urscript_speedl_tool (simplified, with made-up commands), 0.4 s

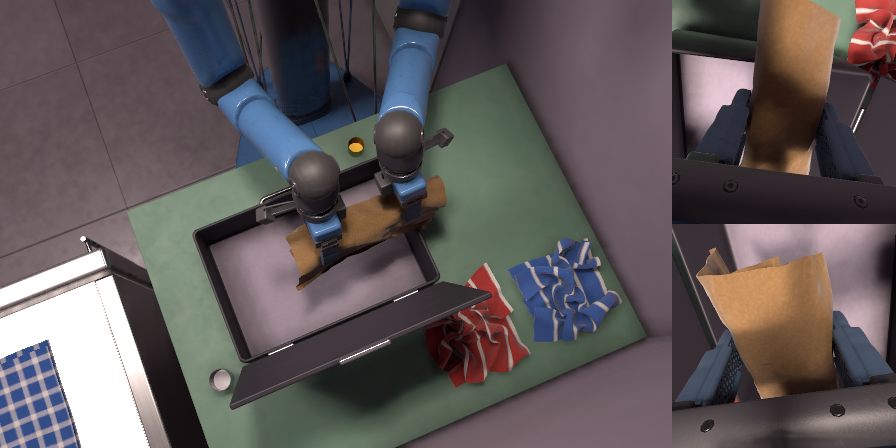R -26 1122 230, 2 97 -24, -38 23 89, 72. L 129 1122 304, 14 97 -20, 38 -24 -89, 55. Base. Camera 1339, 0 97 22, 100 0 0

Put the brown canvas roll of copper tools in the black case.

right: speedl(in_tool([0.094, 0.009, 0.024, -0.05, 0.00, 0.00]), a=5)
right: rq_move(75)
left: speedl(in_tool([-0.097, -0.009, 0.012, 0.04, 0.00, 0.01]), a=5)
left: rq_move(122)
set_base([0.000, 0.000, 0.000])
